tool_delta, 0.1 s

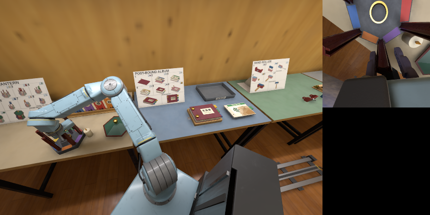R -551 559 333, -19 98 10, 45 0 89, 38. Camera 679, 0 69 72, 100 0 0

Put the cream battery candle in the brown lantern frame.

R497498495
